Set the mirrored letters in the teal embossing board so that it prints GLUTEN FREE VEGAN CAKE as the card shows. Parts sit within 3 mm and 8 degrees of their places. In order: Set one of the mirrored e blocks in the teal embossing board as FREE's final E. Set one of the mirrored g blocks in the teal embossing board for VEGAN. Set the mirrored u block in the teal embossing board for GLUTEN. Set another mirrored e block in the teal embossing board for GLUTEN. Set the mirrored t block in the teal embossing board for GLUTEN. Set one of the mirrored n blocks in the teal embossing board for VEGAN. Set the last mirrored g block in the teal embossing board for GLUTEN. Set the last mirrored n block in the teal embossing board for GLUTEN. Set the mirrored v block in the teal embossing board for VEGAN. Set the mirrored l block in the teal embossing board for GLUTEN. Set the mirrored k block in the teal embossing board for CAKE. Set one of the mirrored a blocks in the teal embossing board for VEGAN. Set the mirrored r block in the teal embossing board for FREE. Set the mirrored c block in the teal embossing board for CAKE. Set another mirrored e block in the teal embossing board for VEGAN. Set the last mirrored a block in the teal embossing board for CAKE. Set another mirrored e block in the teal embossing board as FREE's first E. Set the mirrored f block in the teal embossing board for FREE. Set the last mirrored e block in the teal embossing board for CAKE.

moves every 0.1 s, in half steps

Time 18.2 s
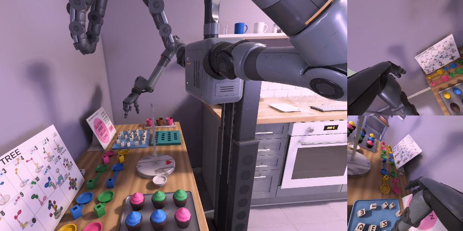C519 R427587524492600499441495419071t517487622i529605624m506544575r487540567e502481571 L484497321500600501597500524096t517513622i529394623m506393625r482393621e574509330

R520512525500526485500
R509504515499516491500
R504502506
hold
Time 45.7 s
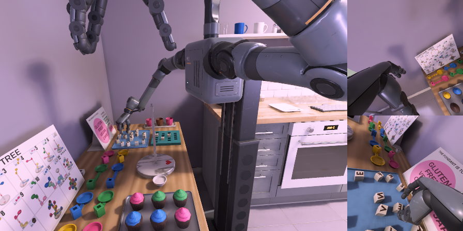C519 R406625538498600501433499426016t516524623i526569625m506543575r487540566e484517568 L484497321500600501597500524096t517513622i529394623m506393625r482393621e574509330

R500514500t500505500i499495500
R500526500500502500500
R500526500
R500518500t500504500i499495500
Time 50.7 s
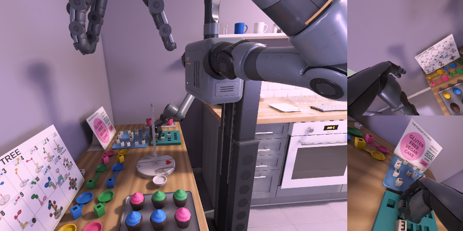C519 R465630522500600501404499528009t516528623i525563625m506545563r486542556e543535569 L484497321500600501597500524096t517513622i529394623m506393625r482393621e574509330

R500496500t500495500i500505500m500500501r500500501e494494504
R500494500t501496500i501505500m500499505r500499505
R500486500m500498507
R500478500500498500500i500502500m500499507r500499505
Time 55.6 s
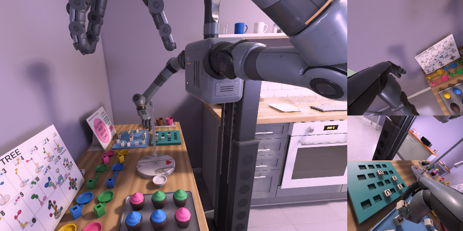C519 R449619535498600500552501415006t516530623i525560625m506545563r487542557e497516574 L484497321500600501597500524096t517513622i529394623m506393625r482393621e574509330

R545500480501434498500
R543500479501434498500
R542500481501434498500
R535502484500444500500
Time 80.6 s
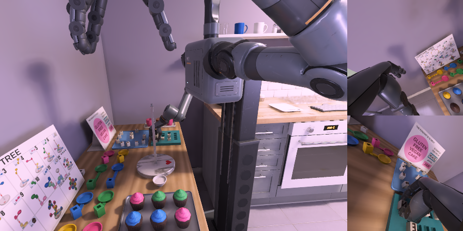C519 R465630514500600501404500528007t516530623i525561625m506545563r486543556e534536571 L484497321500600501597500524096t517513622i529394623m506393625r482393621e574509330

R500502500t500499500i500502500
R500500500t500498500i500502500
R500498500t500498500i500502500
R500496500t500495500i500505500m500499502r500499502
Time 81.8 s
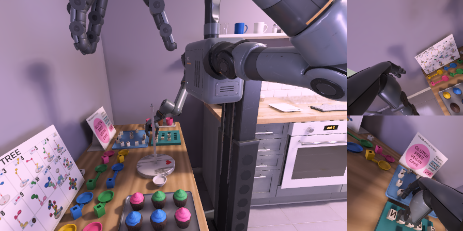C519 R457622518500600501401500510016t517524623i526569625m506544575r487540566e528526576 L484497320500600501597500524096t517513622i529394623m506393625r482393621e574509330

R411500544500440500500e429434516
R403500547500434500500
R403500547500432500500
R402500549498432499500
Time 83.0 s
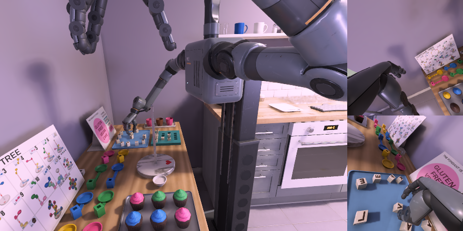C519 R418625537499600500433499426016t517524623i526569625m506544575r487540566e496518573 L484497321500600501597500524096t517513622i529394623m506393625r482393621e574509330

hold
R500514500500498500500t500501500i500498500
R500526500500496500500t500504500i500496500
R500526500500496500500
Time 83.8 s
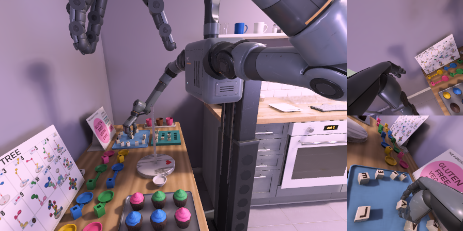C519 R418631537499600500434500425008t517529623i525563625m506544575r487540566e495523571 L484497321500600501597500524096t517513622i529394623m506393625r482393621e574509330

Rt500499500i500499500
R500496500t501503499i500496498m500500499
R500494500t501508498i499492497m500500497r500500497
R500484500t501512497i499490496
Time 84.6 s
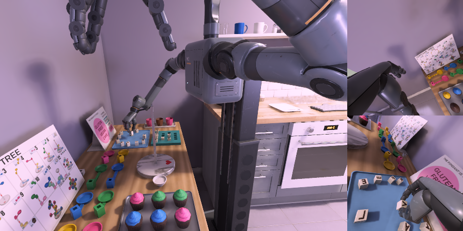C519 R418623537498600501436499423005t516530623i525561624m506544570r487541562e495517573 L484497321500600501597500524096t517513622i529394623m506393625r482393621e574509330

R522474505498466499500m500500497r500500497
R534488505498448499500
R542496508500436500500t503510498m500500497r500501497
R545500507501430498500
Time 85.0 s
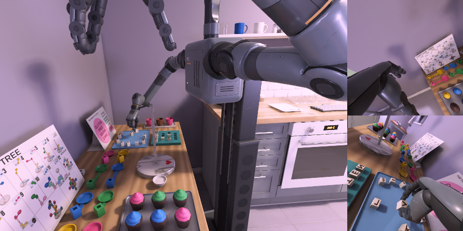C519 R426619538498600500472500404005t516530623i525561624m506544566r487541558e495514573 L484497321500600501597500524096t517513622i529394623m506393625r482393621e574509330

R546502508499428497500m500500497
R546502508499428497500i499490497m500501498r500501499
R548502509501428498500
R547500506500428500500
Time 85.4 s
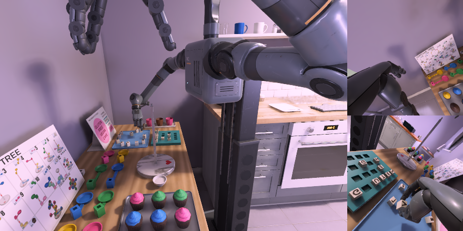C519 R436620540498600500525500403006t516531623i525561624m506545564r486542557e492515572 L484497321500600501597500524096t517513622i529394623m506393625r482393621e574509330

R549500507499426497500
R548500509501426498500
R546500508501428498500
R546500508501428498500
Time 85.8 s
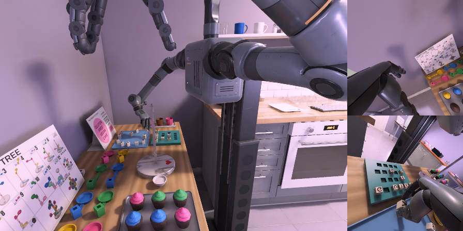C519 R445620541499600499566500425006t516531623i525561624m506545564r486542556e489515571 L484497321500600501597500524096t517513622i529394623m506393625r482393621e574509330

R547500506501428498500
R548500509501428498500
R548500509500428500500
R548500509500428500500
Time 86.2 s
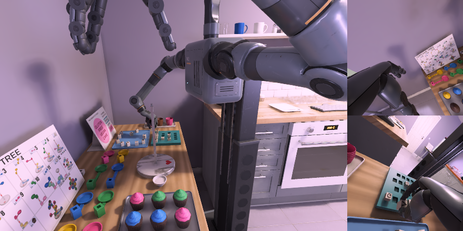C519 R456620543499600499597500476006t516531623i525561624m506545564r486542556e488513571 L484497321500600501597500524096t517513622i529394623m506393625r482393621e574509330

R548500509501428498500
R548500509501428498500
R548500509500428500500
R546500510500428500500
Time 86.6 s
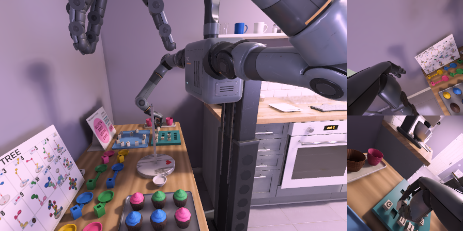C519 R466620545500600499596501529006t516531623i525561624m506545564r486542556e488509571 L484497321500600501597500524096t517513622i529394623m506393625r482393621e574509330

R546500510502428501500
R546500508502428501500
R546498508500430500500
R546500510501430498500
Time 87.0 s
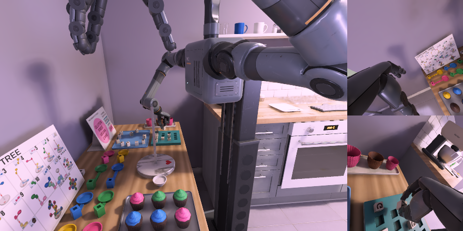C519 R476620547499600500568501574006t516531623i525561624m506545564r486542556e490506572 L484497321500600501597500524096t517513622i529394623m506393625r482393621e574509330

R544500509500432500500
R540502508500442500500
R530504506500454500500
R518512503500470500500
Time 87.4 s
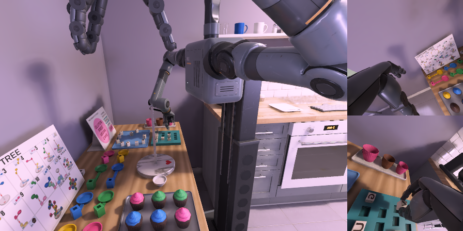C519 R484621549500600499533501594006t516531623i525561624m506545564r486542556e493503573 L484497321500600501597500524096t517513622i529394623m506393625r482393621e574509330

R510518502502484501500
R506524502
R502526501500498500500
R500518500
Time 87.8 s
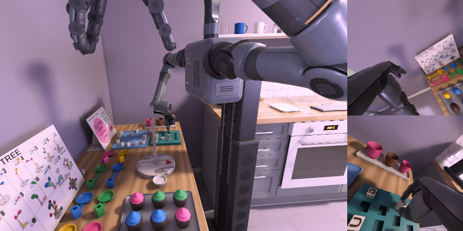C519 R485626549500600500528500596006t516531623i525561624m506545564r486542556e492507573 L484497321500600501597500524096t517513622i529394623m506393625r482393621e574509330

hold
hold
hold
R500502500500498500500
R500506500500494500500t504510497r500501500
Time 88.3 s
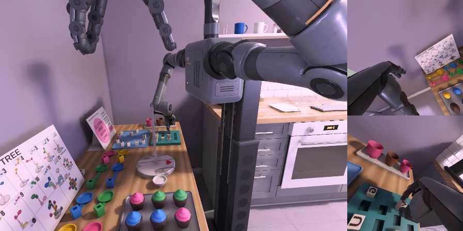C519 R485626549500600500528500596006t516531623i525561624m506545564r486542556e492508573 L484497320500600501597500524096t517513622i529394623m506393625r482393621e574509330

R500510500500492500500
R500510500
R500510500
R500510500
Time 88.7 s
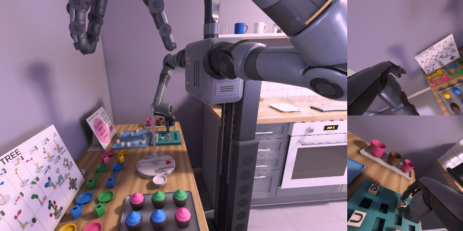C519 R485628549500600500524500597006t518531623i525561625m506545564r486543556e492510573 L484497321500600501597500524096t517513622i529394623m506393625r482393621e574509330

R500508500
hold
hold
hold
R500502500t501505499i500495499
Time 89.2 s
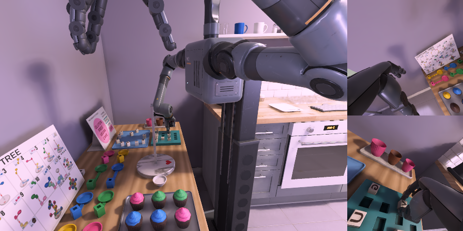C519 R485629549500600500524500597006t518531623i525561625m506545564r486543556e492511572 L484497321500600501597500524096t517513622i529394623m506393625r482393621e574509330

Rt499500500i500499500
R500502500t500499500i500501500
R500502500t500498500i500501500
Rt501498500i500502500
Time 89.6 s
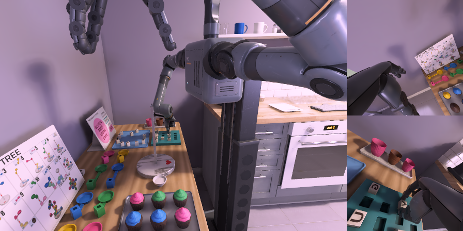C519 R485630549500600500524500597009t517528623i525563625m506545564r486543556e492511572 L484497321500600501597500524096t517513622i529394623m506393625r482393621e574509330

R500498500t500497500i500503500
R500496500t500495500i500505500m500499504r500498504
R500492500t500497500m500500506r500497506
R500486500t500498500i500503500m500500506r500498507
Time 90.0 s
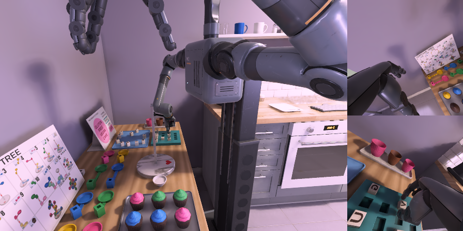C519 R485629549500600500524500597015t517524623i525568625m506544568r487541561e492511572 L484497321500600501597500524096t517513622i529394623m506393625r482393621e574509330

R500478500i500502500m500500506r500499506
R496472498m500499505r500500504
R488472497m500499504
R469478492500504500500t500499500r500500501
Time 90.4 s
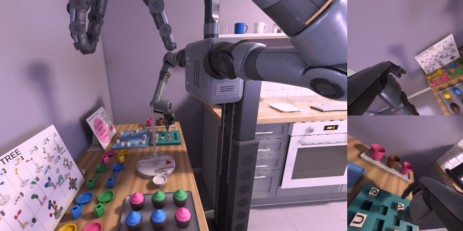C519 R483623548499600500525500597016t517524623i526569625m506544574r487540566e493506573 L484497321500600501597500524096t517513622i529394623m506393625r482393621e574509330

R444488484500506500500r500500501
R413498475500508500500
R392502469500510500500
R384502468500510500500
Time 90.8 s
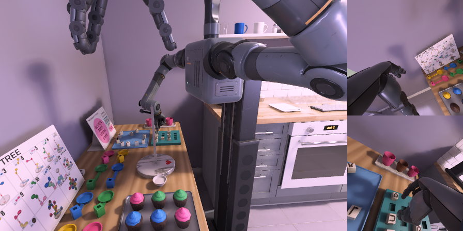C519 R464622543499600500531500595016t517523623i526569625m506543574r487540567e487510571 L484497321500600501597500524096t517513622i529394623m506393625r482393621e574509330

R386502466500510500500
R402506471500510500500
R419512476500508500500
R446514484
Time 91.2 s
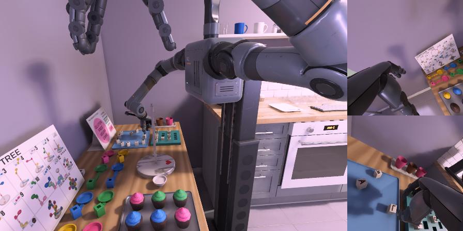C519 R444624537500600500537500593016t517523623i526569625m506543574r487540567e479519564 L484497320500600501597500524096t517513622i529394623m506393625r482393621e574509330

R469514492499502502500
R486508497
hold
hold
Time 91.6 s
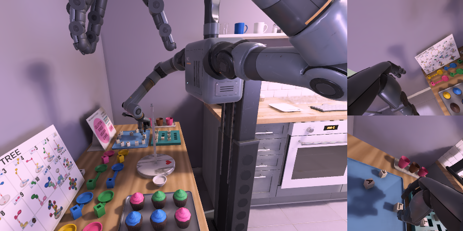C519 R441625536500600500538500593016t517523623i526569625m506543574r487540567e477522562 L484497321500600501597500524096t517513622i529394623m506393625r482393621e574509330

hold
R500514500t500502500i500497500
R500526500t500504500i500495500
R502528501i500495500
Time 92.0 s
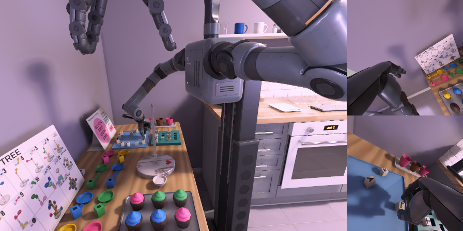C519 R441628536499600500538501593013t517525623i525567625m506543574r487540567e477524562 L484497320500600501597500524096t517513622i529394623m506393625r482393621e574509330

R501520503t500503500i500495500
R499512502t500503501i500495500
R500504500i500495500
Rt500504500i500494500
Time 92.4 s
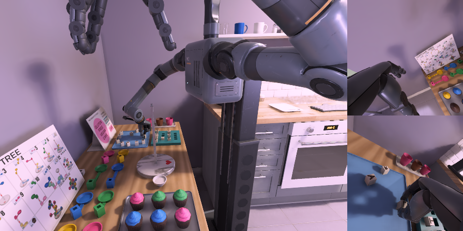C519 R441631536499600500538501593008t517528624i525562625m506543574r487540567e476526561 L484497321500600501597500524096t517513622i529394623m506393625r482393621e574509330

R500498500t500503499i500497499
R500496500t500507498i499493497m500500498r500500498
R500494500t501512496i499489495m500500497r500500497
R500484500
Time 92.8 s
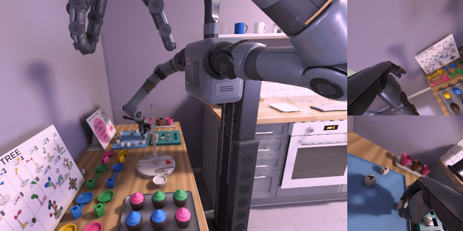C519 R441630536499600500538501593006t516529623i525560625m506544572r487540564e477525561 L484497321500600501597500524096t517513622i529394623m506393625r482393621e574509330

R500474500t502512497i499488496m500500497r500500497
R500464500500502500500t503512497m500500497r500500497
R504460502500506500500m500500497
R509464504500518500500m500500497r500500497
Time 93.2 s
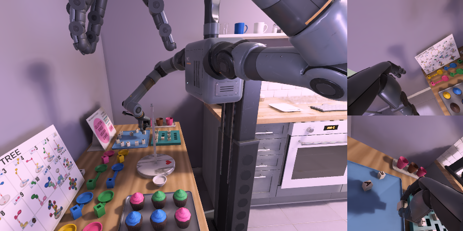C519 R441623536499600500540501592005t516530623i525560625m506544569r487540561e477521563 L484497320500600501597500524096t517513622i529394623m506393625r482393621e574509330

R519474508501534498500
R529486509501554498500m500500497r500501497
R534494512500566500500
R537500515500572500500m500500497r500501498
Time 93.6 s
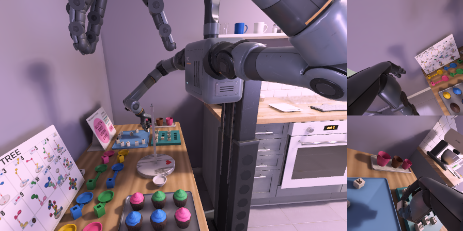C519 R448619538499600500574501567005t516530623i525560625m506544566r487541558e480519565 L484497320500600501597500524096t517513622i529394623m506393625r482393621e574509330

R538500513498574499500
R538500513498574499500e522484515
R537500515500574500500t504512497m500501499r500501499
R537500515500572500500
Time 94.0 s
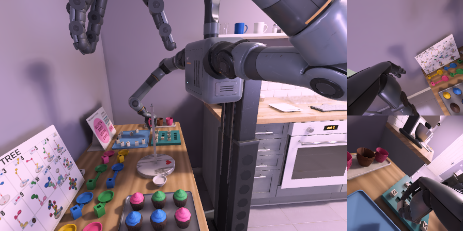C519 R456619541499600500598501518006t516529623i525560625m506544564r487542557e485516569 L484497321500600501597500524096t517513622i529394623m506393625r482393621e574509330

R538500513498570499500
R532502511498562499500
R524506510498548499500
R517512507499530502500
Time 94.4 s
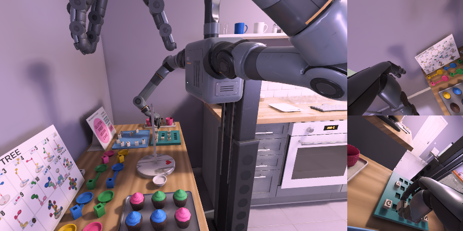C519 R462620544499600500597501477006t517529623i525560625m506545563r486543557e491512572 L484497321500600501597500524096t517513622i529394623m506393625r482393621e574509330

R509518504499516502500
R504524502498508499500
R500528500
R500518500500500500500
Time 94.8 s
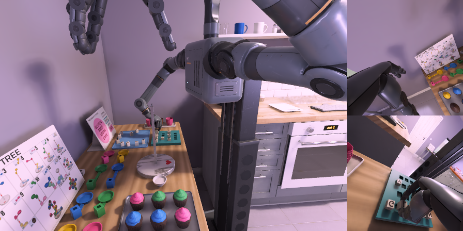C519 R462625544499600499596500471006t517529623i525560625m506545563r486543557e492515572 L484497321500600501597500524096t517513622i529394623m506393625r482393621e574509330

hold
hold
hold
R503502499
R503506499500498500500
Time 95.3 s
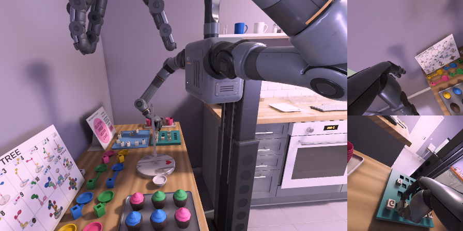C519 R463626544499600500596501471006t517529623i525560625m506545563r486543557e492516572 L484497320500600501597500524096t517513622i529394623m506393625r482393621e574509330

R502510501
R500510500500498500500
R500510500
R500510500
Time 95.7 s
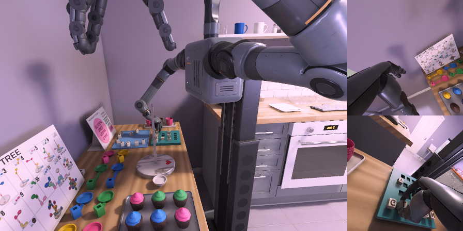C519 R463628544499600500596501473006t517529623i525560625m506545563r486543557e492518571 L484497321500600501597500524096t517513622i529394623m506393625r482393621e574509330

R500508500
hold
hold
hold
R500500500t501506499i499494498
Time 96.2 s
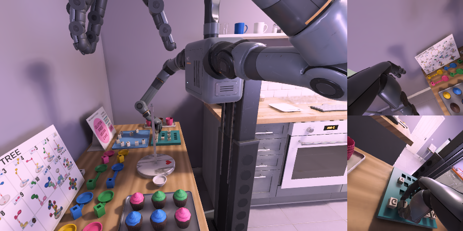C519 R463629544499600500596501473006t517529623i525560625m506545563r486543557e492518571 L484497321500600501597500524096t517513622i529394623m506393625r482393621e574509330

R500502500t500499500i500499500
Ri500501500
R500502500t500499500i500502500
Rt500499500i500502500
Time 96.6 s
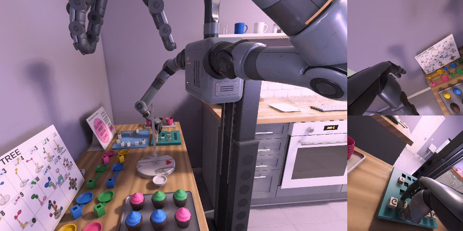C519 R463629544499600500596501473009t516527624i525561625m506545563r486543557e492519571 L484497321500600501597500524096t517513622i529394623m506393625r482393621e574509330

R500498500t500498500i500503500
R500496500t501494500i501507500m500499504r500499504
R500492500t501495500m500499507r500498506
R502486501t500498500m500498507r500498507
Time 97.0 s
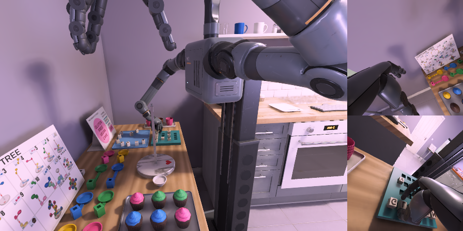C519 R463629544499600500596501473016t517523624i525567625m506544567r487541560e492518571 L484497321500600501597500524096t517513622i529394623m506393625r482393621e574509330

R500478500m500500506r500499505
R497472497m500501505r500500504
R491472494500498500500
R476478484504492500500r500500502
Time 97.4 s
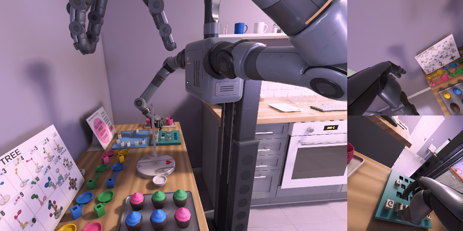C519 R462623544499600500596501473017t517523624i526569625m506544574r487540566e492514572 L484497321500600501597500524096t517513622i529394623m506393625r482393621e574509330

R456488471506486500500m500500501
R432496455508480501500
R414500446513476501500
R408502439514474502500
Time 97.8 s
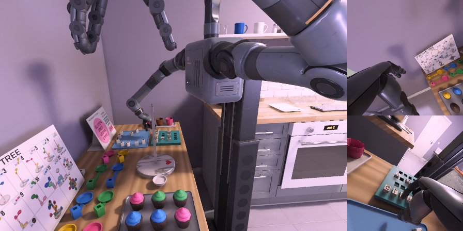C519 R449622535498600506599502487017t517523624i526569625m506544575r487540567e483522566 L484497321500600501597500524096t517513622i529394623m506393625r482393621e574509330

R408502439514472503500
R409502437513472505500
R409500437513474505500
R410500440513474505500
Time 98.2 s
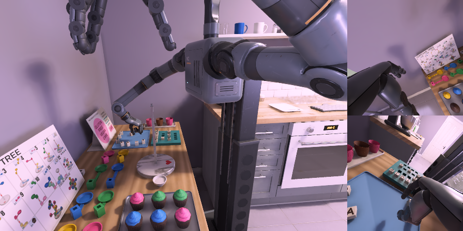C519 R432622524495599513600505505017t517523624i526569625m506544575r487540567e468530551 L484497321500600501597500524096t517513622i529394623m506393625r482393621e574509330

R412502440512472507500
R422508447510476506500
R438512457509482506500
R459514473507486505500
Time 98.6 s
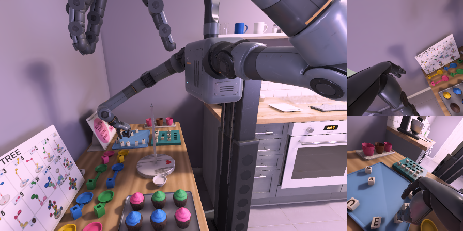C519 R413623511488597520597507524017t517523624i526569625m506544575r487540567e457534533 L484497320500600501597500524096t517513622i529394623m506393625r482393621e574509330

R476514484
R490510494501496503500
hold
hold
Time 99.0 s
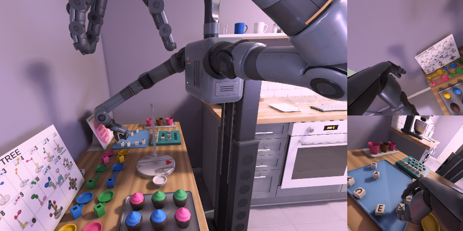C519 R409625509485597521596508528017t517523624i526569625m506544575r487540567e455535528 L484497320500600501597500524096t517513622i529394623m506393625r482393621e574509330

hold
R502514501500498500500t500503500i499497500
R500526500500496500500t500505500i499495500
R500528500500496500500t500505500i499494500
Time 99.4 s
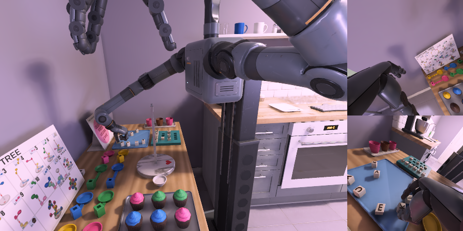C519 R409627509485597521595508529015t517524624i525568625m506544575r487540567e456536526 L484497321500600501597500524096t517513622i529394623m506393625r482393621e574509330

R500520500t500504500i499494500
R502512501t500504500i499494500
Rt500504500i499494500
Rt501502500i500497499
